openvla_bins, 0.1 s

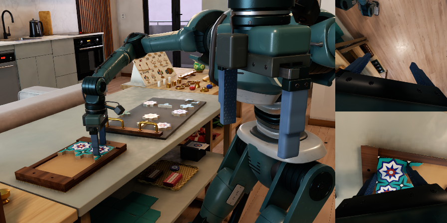R -231 117 1149, 3 96 29, -6 29 -95, 80. L 104 20 406, 3 96 29, 36 26 -89, 110. Base. Camera 479, -3 -96 -29

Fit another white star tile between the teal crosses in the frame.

128 128 128 128 128 128 187 128 128 128 128 128 128 255 128 128 128
